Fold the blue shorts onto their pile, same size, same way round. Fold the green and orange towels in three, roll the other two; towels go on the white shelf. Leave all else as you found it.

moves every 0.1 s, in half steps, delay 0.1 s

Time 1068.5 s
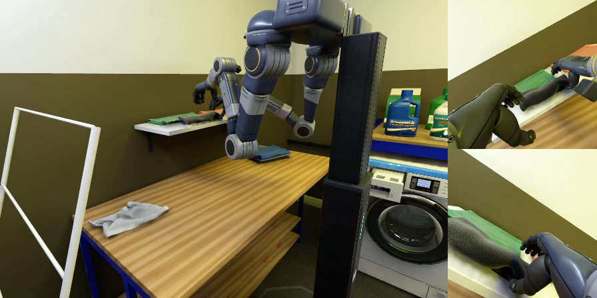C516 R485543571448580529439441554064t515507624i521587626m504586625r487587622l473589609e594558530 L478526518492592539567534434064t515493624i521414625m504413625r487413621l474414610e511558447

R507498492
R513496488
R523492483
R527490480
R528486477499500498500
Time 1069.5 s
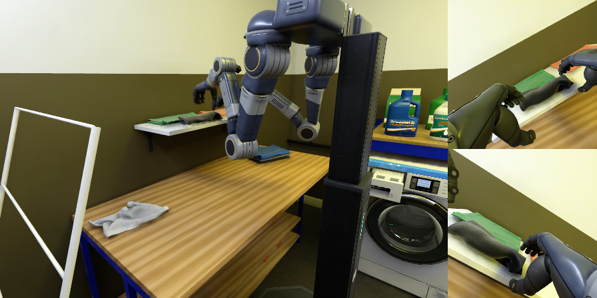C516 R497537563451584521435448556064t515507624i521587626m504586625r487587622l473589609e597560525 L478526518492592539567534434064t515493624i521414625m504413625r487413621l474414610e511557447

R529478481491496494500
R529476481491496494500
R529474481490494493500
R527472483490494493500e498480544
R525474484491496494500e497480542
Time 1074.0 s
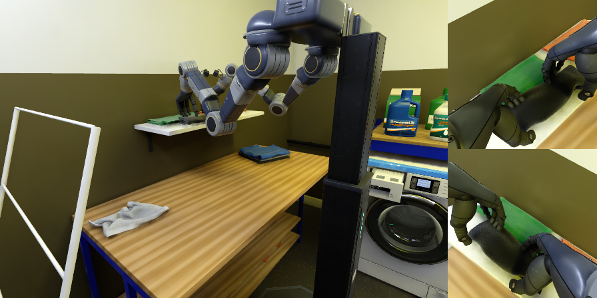C516 R478541562491597479416504554064t515507624i521587626m504586625r487587622l473589609e570534556 L457541542521597510559496419064t515493624i521414625m504413625r487413621l474414610e495540466

R503522498 L502522496
R503520498 L500520497
R500518497 L502518499
R500514497 L502512499
L502508499
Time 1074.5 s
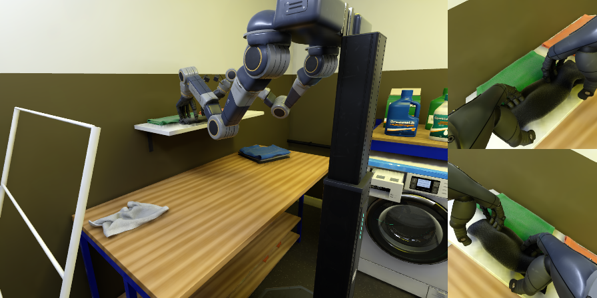C516 R478545562490597480416503554064t515507624i521586626m504586625r487587621l473589609e572536554 L457546542520597511559497419064t515493624i521414625m504414625r487413621l474414610e496543464

hold
Li499500500
Ri499500500r500499500
Rt500505500i499496500m500496501r500495500l500497500 Lt500495500i500504500m500504500r500504500l499499499
Rt500512500i500489500m500488501r500488500l500489500 Lt500487500i500512500m500512500r500512500l499507499
Rt500512500i500489500r500488500l500489500 Lt500487500i500512500r500512500l499506499
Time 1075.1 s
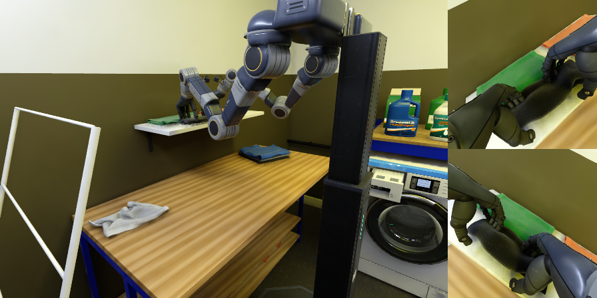C516 R478546562490597480416502554054t515513624i521582626m504582625r488583621l473583610e572537554 L457546542520597511559497419054t515487624i521418626m504418625r487418621l473417611e496543464

Rt500511500i500488500m500488500r500488500l500490500 Lt500489500i500512500m500512500r500512500l499505498
Rt500504500i500497500m500499500r500494500 Lt500496499i500503499m500501500r500506500l499505499
R504506495499500498500t501515497i500492498m500496499r500494500l500495500 Lt501485497i500508498m500503499r500505500l500507500
Rt502525493i500486497m500493498r500494500l500495500 Lt502475493i500513497m500506499r500504500l500506500
Rt502525492i500485496m500491498r500494500 Lt502476493i500514497m500507499r500504500
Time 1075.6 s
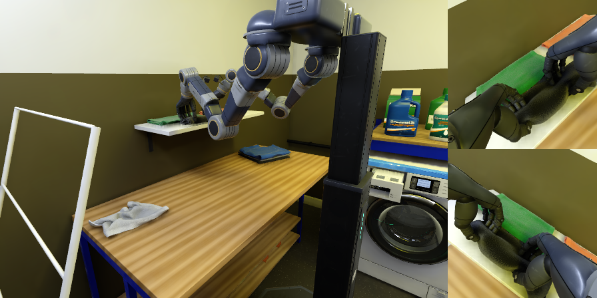C516 R478546562490597480416502554019t516534622i521567624m504570624r488571621l473571610e572537554 L457546542520597511559497419020t516466621i521432624m505430624r488429622l472428609e496543464

Rt501517494i500488497m500492499r500494500l500495500 Lt501484494i499511497m500507499r500505500l500504500
Rt500506499i499493499r500494500l500495500 Lt500491497i499510498r500506500l500505500
Rt499500501i499496500m500496501r500494500l500495500 Lt500496499i500507499m500504500
Rt499498501i500497500r500495500l500496500 Lt500500501i500505500r500504500l500503500
Rt499497501r500495500l500496500 Lt499501501i500503500m499502501r500504500l500503500
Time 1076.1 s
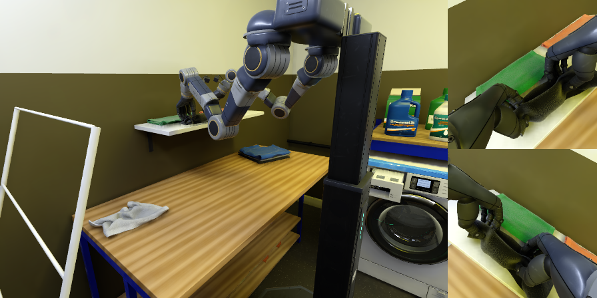C516 R477546562490597480416502554010t516538621i521563624m505564625r488564622l472564610e572537554 L457546542520597511559497419015t517464622i521435625m505434624r488435622l472434609e496543464

Rt499497501i500498500r500495500 Lt499502501
Rt499496501i500499500 Lt499502501i500502500r500504499l500502500
Rt499497501i500500501 Lt499502501l500502500
R505506496t499497501i500501500l500499500 Lt499502501i500501500
Ri500501500 L502504496500498500500r500503500
Rt500498501r500497500 Ll500501500
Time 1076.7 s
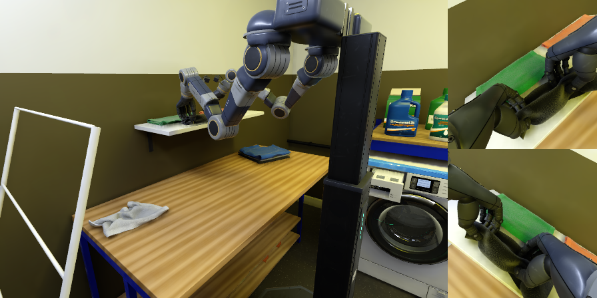C516 R478546562490597480416502554015t515532623i521562625m505563624r488561622l472561610e572537554 L457546542520597511559497419019t516469624i521436625m504435625r488438622l472438609e496543464

Rm499500501
R503506498
Lt500501500
Rl500499500
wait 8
R503502498501502502500 L502498496501500502500
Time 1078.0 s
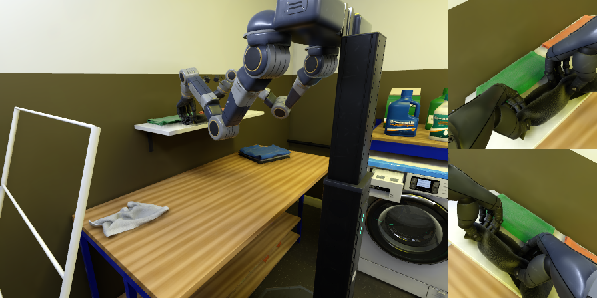C516 R477546562490597480416502554017t515531624i521562625m504562625r488560622l472560610e572537554 L457546542520597511559497420020t516470624i521436625m504436625r488439622l472439609e496543464

R505496496502502503500 L504492495504498505500
R505488496503502508500 L504486495506496505500
R505482496506502511500 L504478495510494507500
R505478496507502512500 L505476494512494509500
R505476496508502511500 L505478494512494509500
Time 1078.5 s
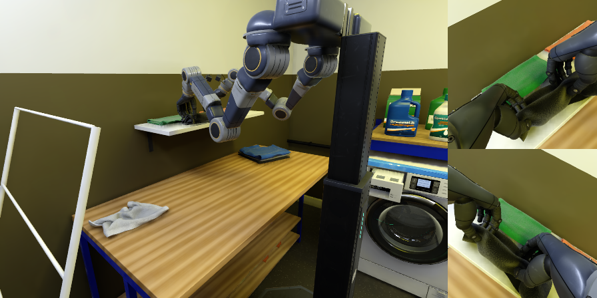C516 R478542562482597485417493555017t515530624i521563625m504562625r488558622l472560610e574539553 L457542542513597519562507422020t516471624i521436625m504435625r488440622l472439609e498545462

R505478496510502513500r500499499 L505478494513496510500
R504480495509502516500 L505478494516496511500
R504480495509504516500e518512494 L505482494516494511500
R505480496509504516500r500501500 L507482492514494512500
R506482495509504516500 L508482491514496512500
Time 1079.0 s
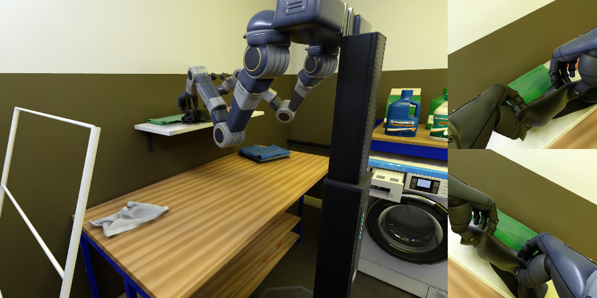C516 R478536562468595494420477556017t515530624i521563625m504562625r488558621l472560610e578542551 L458536541502595532564523427020t516471624i521436625m504435625r488440622l472439609e502550458

R507484492509504516500 L508484491513496510500
R505484494510502517500 L508484491514494509500
R505486494509502516500 L508486491516494511500
R507488492510504513500 L508488491514496512500
R507490492510504513500t500496500i500504500m500504500r500509500l500509500 L508490491512496509500
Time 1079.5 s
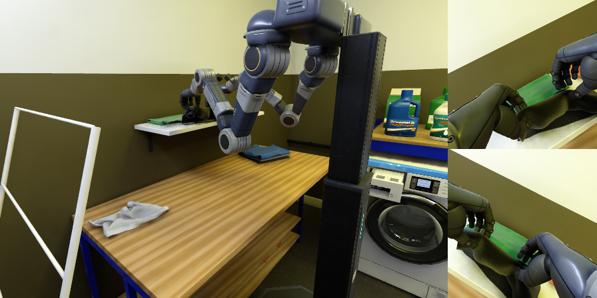C516 R479532561455589504427461555017t515530624i521563625m504562625r488558621l472560610e582547546 L460532540491589545564540434020t516471624i521436625m504435625r488440622l472439609e507554452

R506492495506502511500t500494500i500507500m500507500 L507492492509496508500
R505494496504502509500r500509500l501507500 L505494494508498507500
Rl500505499
hold
hold
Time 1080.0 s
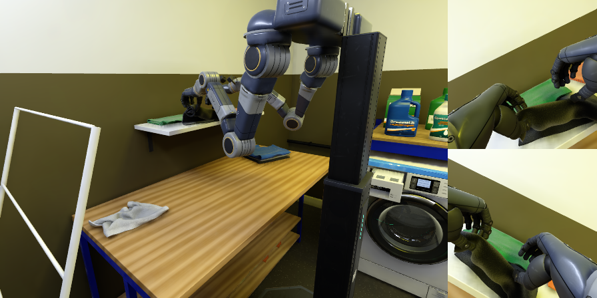C516 R480531561449586508430454555030t515525624i521570625m504569625r488569621l472571609e584550543 L460531539486586549563546438020t516471624i521436625m504435625r488440622l472439609e509556449

Rl500501500
hold
Rt500495500i500504500m500505500r500505500l500505500
R503498498500500497500t500487500i500513500m500513500r500513500l501512500
R504500499498500494500t500479500i500520500m500520500r500519500l501517500
R506502501495498494500t500475500i500524500m500523500r500524500l500519497
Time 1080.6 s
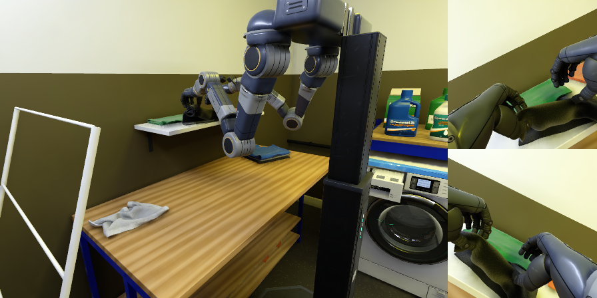C516 R480531561450587507430455555048t515516624i521579625m504579625r488579622l473581609e584549544 L460531539486586549563546438020t516471624i521436625m504435625r488440622l472439609e509556449

R507502502496498491500t500479500i500520500m500520500l500515495
R508504504494500489500r500511500l499511495
R505504504494500489500r500506500
R505504504493500488500l500502499
R507502502493498488500
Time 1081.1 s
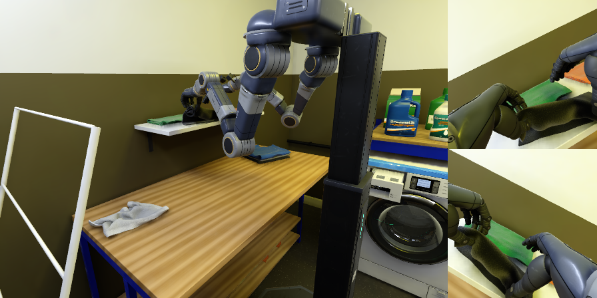C516 R481533562459591502425465557096t515491624i521603625m504602626r488602622l472601604e582546548 L460531539486586549563546438020t516471624i521436625m504435625r488440622l472439609e509556449

R508502504494498489500
R508502504494500489500
R507504502493500488500
R507504502493500488500
R508502504494500489500
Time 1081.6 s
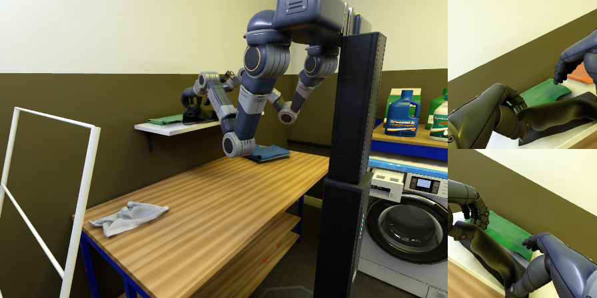C516 R483534563470595496422478558096t515491624i521603625m504602626r488603622l472601604e579542551 L460531539486586549563546438020t516471624i521436625m504435625r488440622l472439609e509556449

R507502502494498489500e493482518
R507504502493498488500
R508504504493500488500
R507502502494500489500
R506502501496498491500
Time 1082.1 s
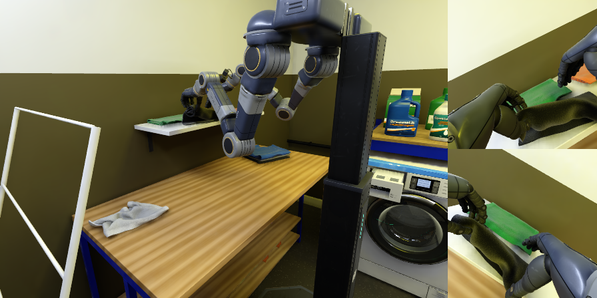C516 R486535565480598490420490559096t515491624i521603625m504602626r488603622l472601604e577538555 L460531539486586549563546438020t516471624i521436625m504435625r488440622l472439609e509556449

R506502501497498492500
R506500501498500494500
hold
hold
hold
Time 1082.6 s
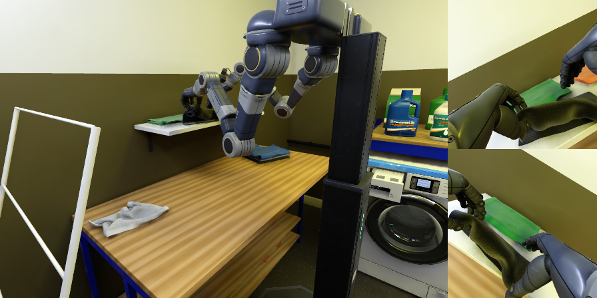C516 R487536565486598487419496558096t515491624i521603625m504602626r488603622l472601604e576537556 L460531539486586549563546438020t516471624i521436625m504435625r488440622l472439609e509556449

hold
R500504497499500498500
R500508497
R500510497499500498500
R502512499498500497500
R502516499498498497500
R500518497498498497500
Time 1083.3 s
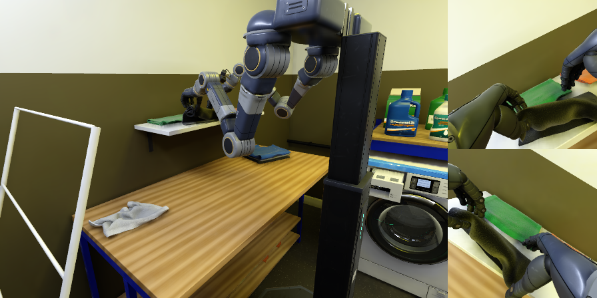C516 R486539565488598485418499558096t515491624i521603625m504602626r488603622l472601604e576537555 L460531539486586549563546438020t516471624i521436625m504435625r488440622l472439609e509556449

R502518499498500497500
R500516497498500497500
R500516497498500497500
R500518497498498497500
R502518499498498497500
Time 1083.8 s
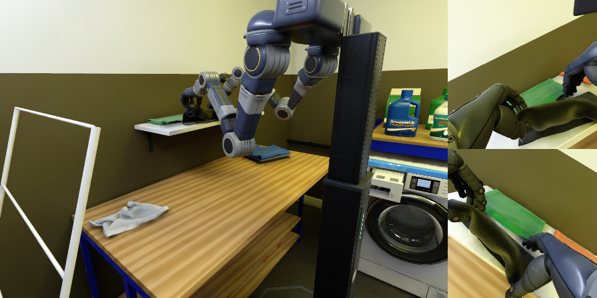C516 R486544565491598483418503557096t515491624i521603625m504602626r488603622l472601604e576539554 L460531539486586549563546438020t516471624i521436625m504435625r488440622l472439609e509556449

R502514499498500497500
R500510497
R502508496500500497500
hold
R502500499
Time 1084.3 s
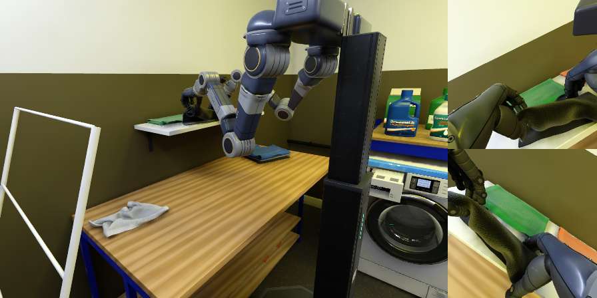C516 R487548565494598481418506557096t515491624i521603625m504602626r488603622l472601604e576539554 L460531539486586549563546438020t516471624i521436625m504435625r488440622l472439609e509556449

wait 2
Rt500505500i500495500m500496499r500497500
R499498498t500513500i500487500m500489499r500489500l500495503
R497496500t500512500i500488500m500488500r500489500
Rt500512500i500489500m500487501r500489500l500494503
R499498498t500513500i500488500m500488500r500489500l500491503
